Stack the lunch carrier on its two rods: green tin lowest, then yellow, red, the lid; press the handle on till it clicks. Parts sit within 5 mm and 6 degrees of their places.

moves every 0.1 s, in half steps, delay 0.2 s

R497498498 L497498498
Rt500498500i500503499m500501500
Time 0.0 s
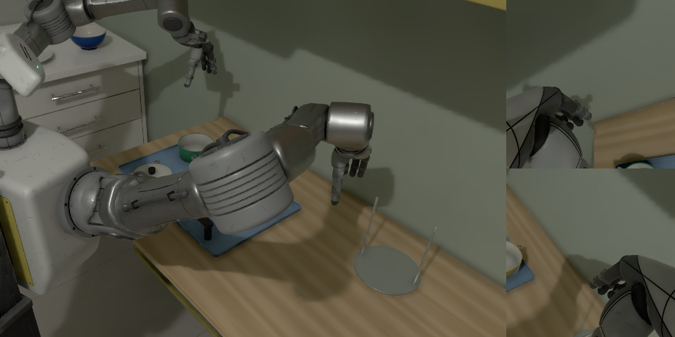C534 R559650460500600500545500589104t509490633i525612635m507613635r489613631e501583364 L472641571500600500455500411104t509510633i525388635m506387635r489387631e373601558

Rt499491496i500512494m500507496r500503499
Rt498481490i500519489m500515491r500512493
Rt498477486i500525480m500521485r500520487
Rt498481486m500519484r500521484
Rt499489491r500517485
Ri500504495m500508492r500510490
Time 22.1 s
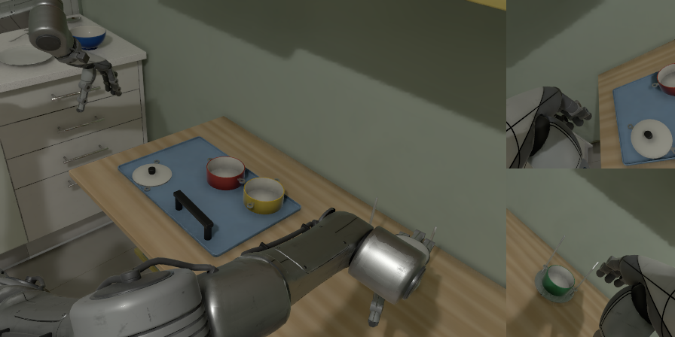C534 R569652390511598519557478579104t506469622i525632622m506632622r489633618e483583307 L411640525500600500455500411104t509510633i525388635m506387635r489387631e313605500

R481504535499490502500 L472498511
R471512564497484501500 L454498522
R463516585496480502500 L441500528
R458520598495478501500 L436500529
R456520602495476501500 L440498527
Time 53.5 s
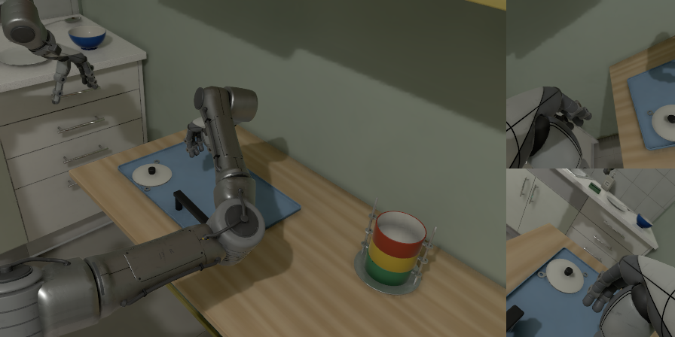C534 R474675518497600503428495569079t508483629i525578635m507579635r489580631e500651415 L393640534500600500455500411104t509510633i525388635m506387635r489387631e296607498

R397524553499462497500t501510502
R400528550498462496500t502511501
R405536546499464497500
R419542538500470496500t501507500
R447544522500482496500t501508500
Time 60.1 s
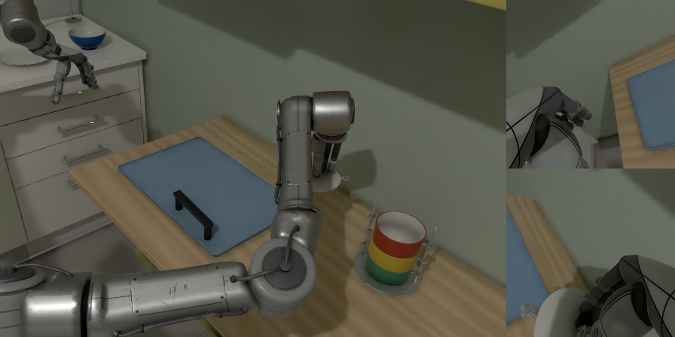C534 R551652476500600501532499595013t516534634i525564636m507562636r489557631e518637375 L393640534500600500455500411104t509510633i525388635m506387635r489387631e296607498

R592488447499540497500t500515495m500494497
R592494447499540497500t500515495
R593496448499540497500t500516495
R591498449499538497500t500516495
R586496453501538498500t500516495
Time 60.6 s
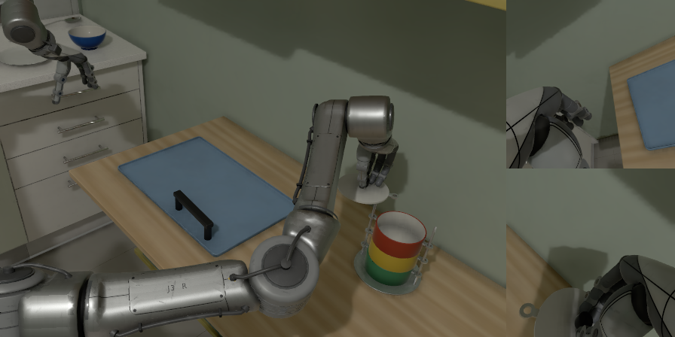C534 R576649463500600500563500577013t516534634i525564636m507561636r489557631e519632371 L393640534500600500455500411104t509510633i525388635m506387635r489387631e296607498

R576496459499534497500t500516495
R553496469499524497500t500516495
R532498482499514497500t500516495
Rt500516495
Rt500516495
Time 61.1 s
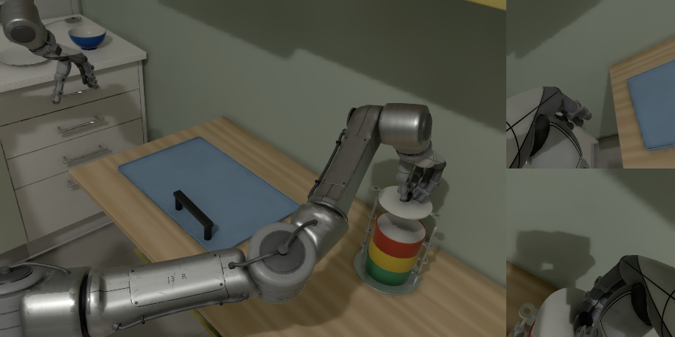C534 R596649452500600501582500557013t516534634i525564636m507561636r489557631e518630377 L393640534500600500455500411104t509510633i525388635m506387635r489387631e296607498

Rt500516495
Rt500516495
R497496498t500516495
R497498498t500516495
R497508498503502499500t500516495
R497520498t500516495
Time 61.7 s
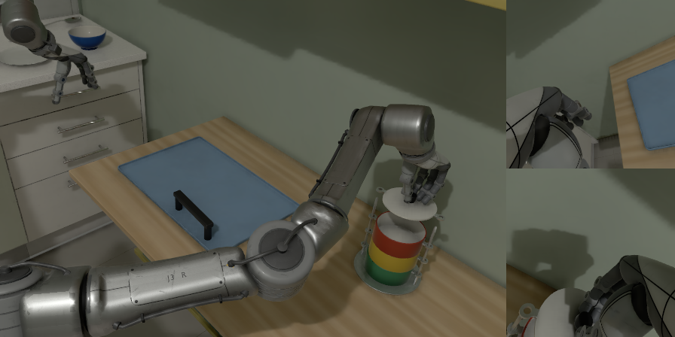C534 R597649452501600500583499556013t516534634i525564636m507561636r489557631e517630377 L393640534500600500455500411104t509510633i525388635m506387635r489387631e296607498

R498526496503502499500t500516495
R497524498503500499500t500516495
R495520497t500516495
R495516497t500516495
R497508498t500516495
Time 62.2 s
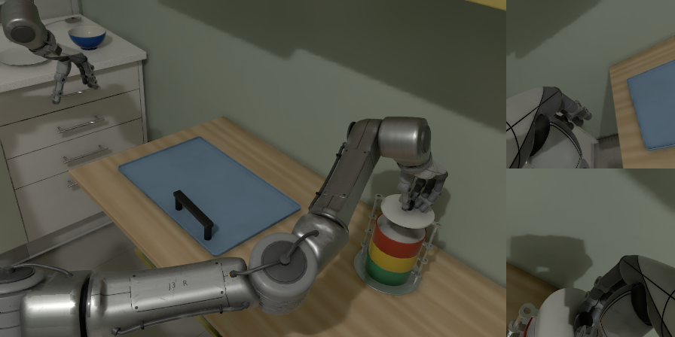C534 R597655452501600502584498555013t516534634i525564636m507561636r489557631e518634374 L393640534500600500455500411104t509510633i525388635m506387635r489387631e296607498

Rt500516495
Rt500516495
Rt500516495
Rt500516495
Rt500516495
